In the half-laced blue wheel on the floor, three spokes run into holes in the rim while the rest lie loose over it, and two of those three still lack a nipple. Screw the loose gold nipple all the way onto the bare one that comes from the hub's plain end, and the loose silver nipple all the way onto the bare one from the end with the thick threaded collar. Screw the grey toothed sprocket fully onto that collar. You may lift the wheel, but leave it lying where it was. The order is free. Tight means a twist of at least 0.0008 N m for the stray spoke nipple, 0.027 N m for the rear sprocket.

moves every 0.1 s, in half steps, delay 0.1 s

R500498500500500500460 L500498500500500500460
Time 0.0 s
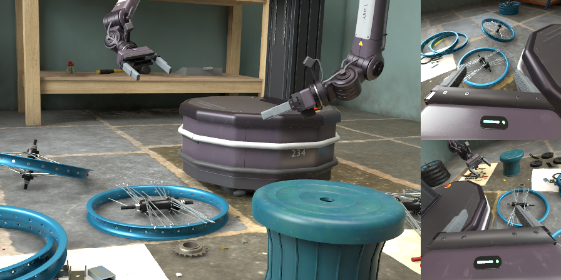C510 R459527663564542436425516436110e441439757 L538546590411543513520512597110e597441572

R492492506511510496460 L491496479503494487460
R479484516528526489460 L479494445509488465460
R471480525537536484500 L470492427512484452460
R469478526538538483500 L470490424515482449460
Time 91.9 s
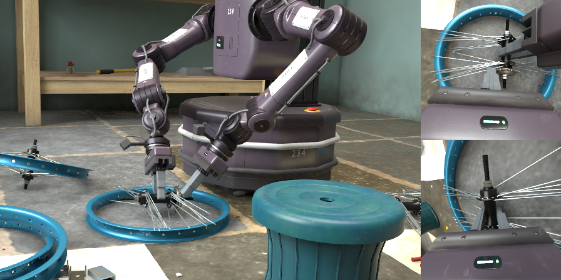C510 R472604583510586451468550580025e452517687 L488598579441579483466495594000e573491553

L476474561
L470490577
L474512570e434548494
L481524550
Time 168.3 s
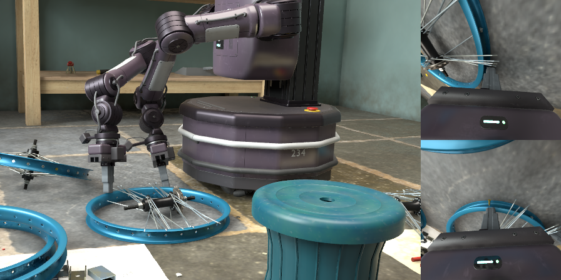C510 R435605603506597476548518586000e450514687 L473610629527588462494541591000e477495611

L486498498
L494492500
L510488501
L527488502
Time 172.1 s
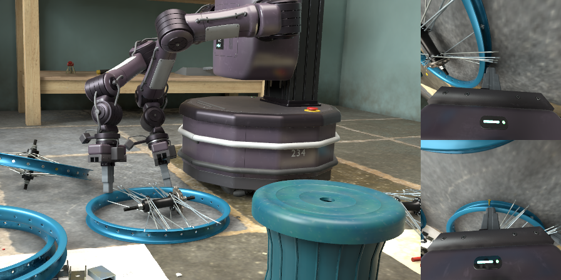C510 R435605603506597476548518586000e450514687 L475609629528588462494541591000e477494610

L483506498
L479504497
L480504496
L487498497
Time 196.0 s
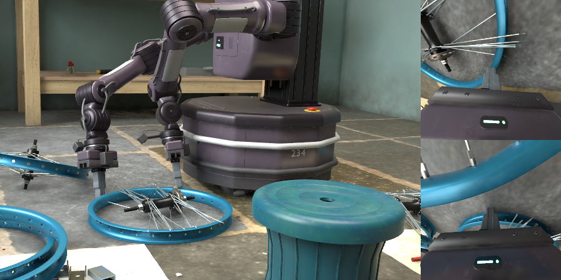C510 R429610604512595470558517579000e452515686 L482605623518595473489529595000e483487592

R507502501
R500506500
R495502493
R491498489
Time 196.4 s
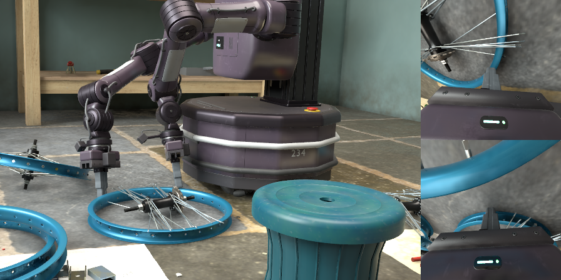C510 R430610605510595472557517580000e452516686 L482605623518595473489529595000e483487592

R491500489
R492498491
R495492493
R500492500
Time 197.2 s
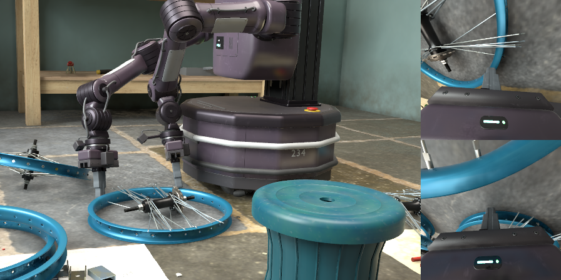C510 R430610604510595472557517580000e452515685 L482605623518595473489529595000e483487592

R497502495
R492500491
R492498488
R492496491
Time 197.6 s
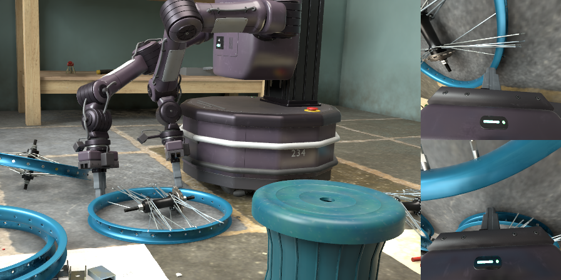C510 R429610603511595472557517580000e454515683 L482605623518595473489529595000e483487592

R494494495
R500492500
R511496512e465506538
R516502521e461512551
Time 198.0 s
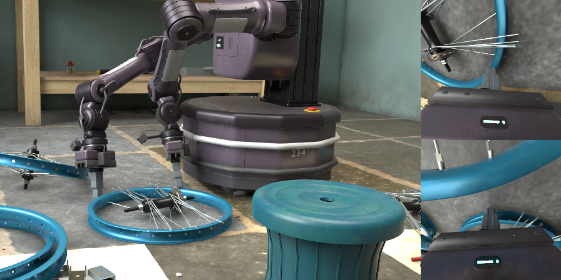C510 R428609602511595472557517580000e456513679 L482605623518595473489529595000e483487592

R513506516e484512528
R503506503e504506498
R498502493
R493498489
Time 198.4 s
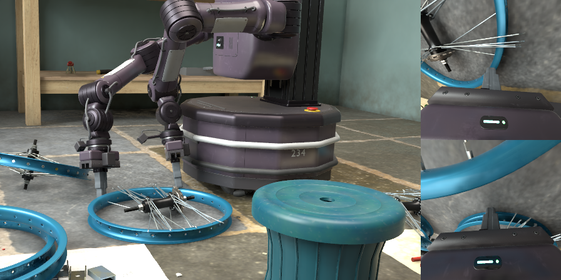C510 R430610604510595472557517580000e452515685 L482605623518595473489529595000e483487592

R491498489
R491496489
R495494493
R502492501
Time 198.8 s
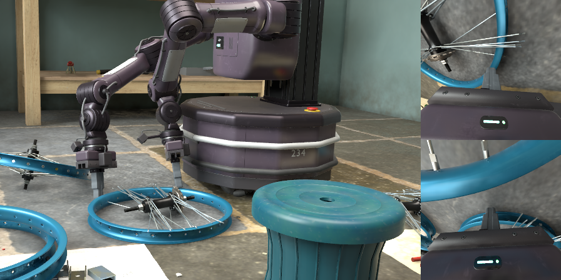C510 R428610602511595472557517580000e457512678 L482605623518595473489529595000e483487592

R510494513e472518539
R515496523e466526555
R513498522e475522547
R513500519e484516534
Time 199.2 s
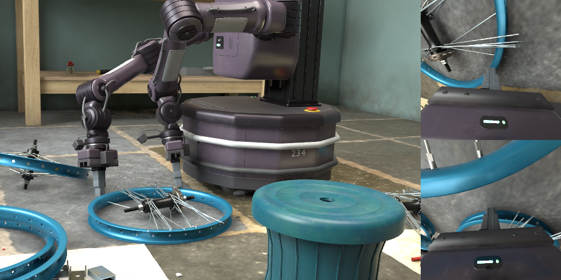C510 R429609604510596472557517580000e452515685 L482605623518595473489529595000e483487592

R510500513e490512521
R506500508
R505500504
hold
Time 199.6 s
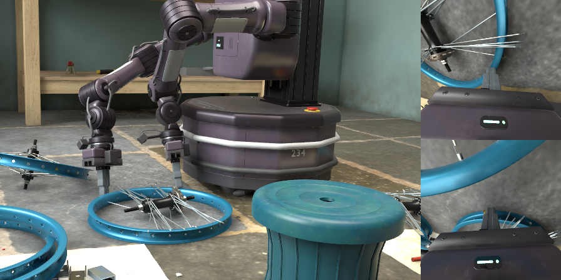C510 R431609607510595472557517580000e449518691 L482605623518595473489529595000e483487592

hold
hold
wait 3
R500498500
Re513516498
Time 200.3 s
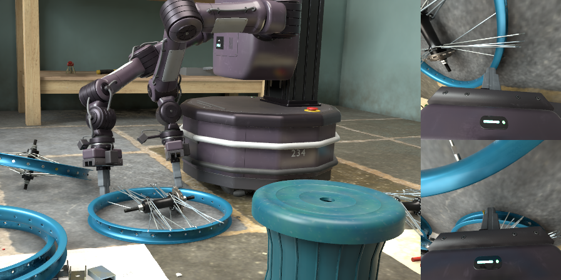C510 R432609607510595472557517580000e449518692 L482605623518595473489529595000e483487592

Re517526499
Re517526502
Re516524500
Re517524502
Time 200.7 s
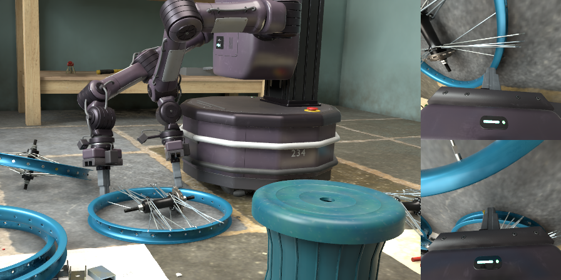C510 R431609607511595472557517580000e452522692 L482605623518595473489529595000e483487592

Re518524500
Re520524501
Re520524501
Re521524500
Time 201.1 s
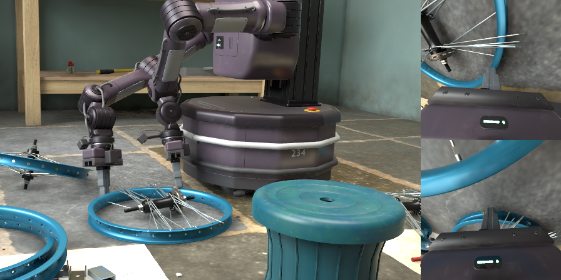C510 R432609607511595472557517580000e456527693 L482605623518595473489529595000e483487592

R497498495
R495498485500502503500
R493500484
R495506490502500501500
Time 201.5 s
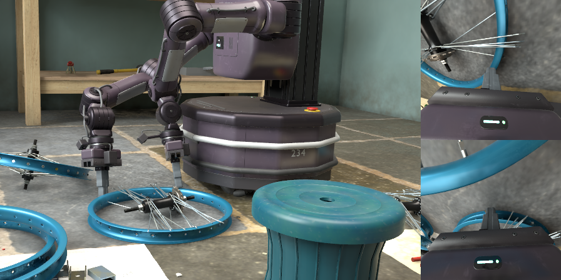C510 R431609605510596472557517580000e459529691 L482605623518595473489529595000e483487592

R494504492
R493500489
R489498488
R489496488
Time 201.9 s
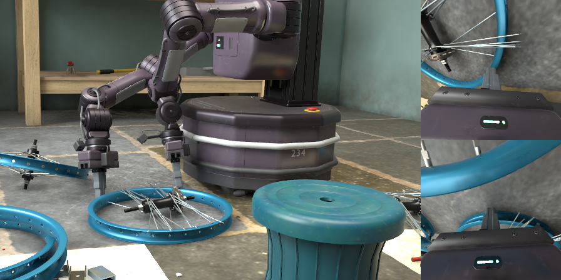C510 R429610603509596473557517580000e459526687 L482605623518595473489529595000e483487592

R491494492
R495492496
R505492507
R519498521
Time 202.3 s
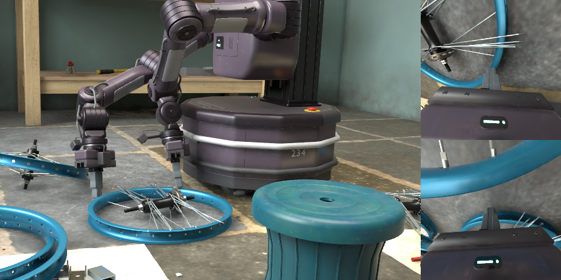C510 R427609601509596473557517580000e459522683 L482605623518595473489529595000e483487592

R519506521
R509508508
R498506496
R492500491
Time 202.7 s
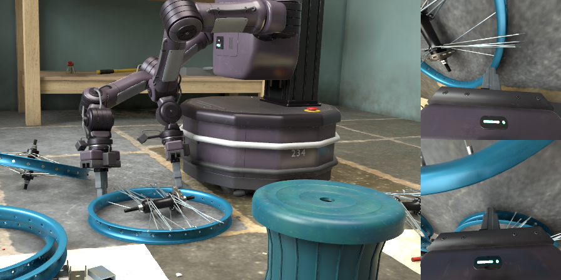C510 R430610604509596473557517580000e459527689 L482605623518595473489529595000e483487592

R489496488
R489498488
R492494491
R497490497
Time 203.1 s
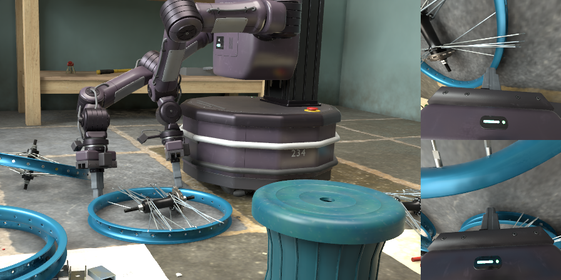C510 R428610602510596473557517580000e459523684 L482605623518595473489529595000e483487592

R505492507
R517500520
R519506521
R509508508
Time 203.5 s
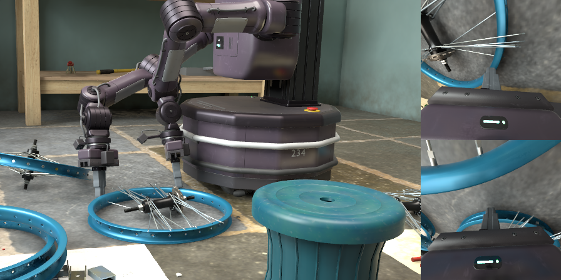C510 R430609604509596473557517580000e458526687 L482605623518595473489529595000e483487592

R498506496
R491500489
R489496488
R489496488
